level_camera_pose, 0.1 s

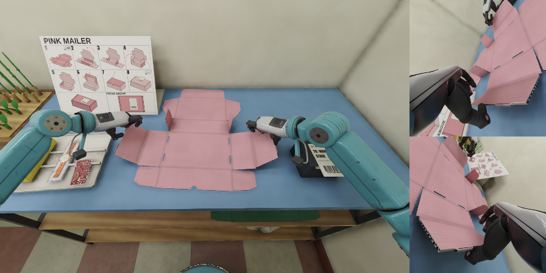R 195 453 381, 0 94 34, -77 -21 60, 29, tips 16 16 107, 16 77 108, 6 44 75. L -266 446 402, 8 93 37, -81 28 -51, 29, tips 15 -16 107, 16 -77 108, 6 -44 74. Base. Head 0 50. Camera 503, 0 76 64, 100 0 0
R549613345500594534423479560029t500500500i500500500m500500500 L434611350508593537419528449029t500500500i500500500m500500500 B500500500 E500500

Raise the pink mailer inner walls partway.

R548613345497595531421479557028t501499499i500499500m500501500 L437610349518591538420536452029t502499500m500499500
